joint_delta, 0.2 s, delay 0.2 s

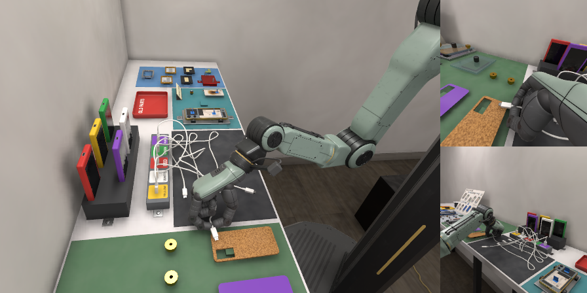R joints -58 8 106 13 -70 20, 307 535 3, -29 33 -90, 68 73 5, 0, tips 22 46 127, 25 64 130, 8 53 80, -14 50 71. Torso joints 623. Base. Camera 107 832 532, 44 -66 -61, -79 -61 9

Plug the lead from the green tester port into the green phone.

R500501502499497501501t501507498i501493497m500500499r500501500 B500500500
